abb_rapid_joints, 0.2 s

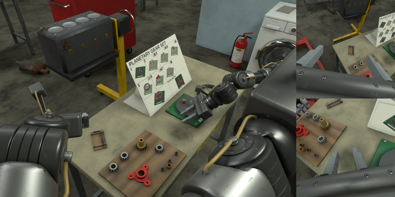R joints 27 45 -59 130 -33 -48 -112, 427 -117 104, 52 53 -67, 72 -69 2, 35. L joints 51 87 -29 132 -55 -3 -77, 491 382 403, 72 -40 -56, -53 -84 -8, 110. Torso joints 824. Base. Camera 45 527 821, 53 -56 -64, -72 -69 1
T_ROB_R: MoveAbsJ [27.2,45.2,-58.6,130.2,-33.2,-48.4,-112.3], vmax, fine, tool0;
T_ROB_R: g_MoveTo 34.6;
T_ROB_L: MoveAbsJ [50.8,86.9,-28.5,132.3,-54.5,-3.2,-77.4], vmax, fine, tool0;
T_ROB_L: g_MoveTo 110.0;
Set_torso [823.9];
Set_base [0.0,0.0,0.0];

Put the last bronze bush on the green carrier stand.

T_ROB_R: MoveAbsJ [30.6,41.7,-61.7,129.0,-39.4,-44.5,-112.1], vmax, fine, tool0;
T_ROB_L: MoveAbsJ [50.8,86.9,-28.6,132.3,-54.5,-3.1,-77.4], vmax, fine, tool0;
Set_base [0.2,0.0,0.0];
